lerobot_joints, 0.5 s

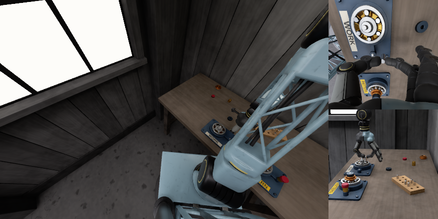R joints 21 20 -19 137 15 25 -2, 403 -268 968, 0 -1 -100, 65 -76 1, 7, tips 0 -17 157, 30 94 176, 0 14 159, -30 101 174. Torso joints 547. Base. Camera 13 209 1689, 58 5 -81, 9 -100 0
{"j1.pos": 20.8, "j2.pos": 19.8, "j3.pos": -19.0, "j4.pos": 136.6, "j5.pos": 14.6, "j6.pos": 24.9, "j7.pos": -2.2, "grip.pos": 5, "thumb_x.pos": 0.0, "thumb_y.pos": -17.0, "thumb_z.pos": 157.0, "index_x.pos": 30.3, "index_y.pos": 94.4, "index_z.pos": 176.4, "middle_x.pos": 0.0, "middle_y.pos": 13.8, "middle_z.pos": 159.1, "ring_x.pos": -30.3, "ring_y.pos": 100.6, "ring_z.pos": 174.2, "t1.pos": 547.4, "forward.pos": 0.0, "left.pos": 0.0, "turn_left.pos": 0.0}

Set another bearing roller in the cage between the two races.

{"j1.pos": 13.4, "j2.pos": 18.7, "j3.pos": -18.1, "j4.pos": 143.1, "j5.pos": 17.5, "j6.pos": 19.8, "j7.pos": 8.4, "grip.pos": 0, "thumb_x.pos": 0.0, "thumb_y.pos": -10.9, "thumb_z.pos": 154.1, "index_x.pos": 30.3, "index_y.pos": 94.2, "index_z.pos": 176.5, "middle_x.pos": 0.0, "middle_y.pos": 4.7, "middle_z.pos": 153.9, "ring_x.pos": -30.3, "ring_y.pos": 98.6, "ring_z.pos": 175.2, "t1.pos": 547.4, "forward.pos": 0.0, "left.pos": 0.0, "turn_left.pos": 0.0}
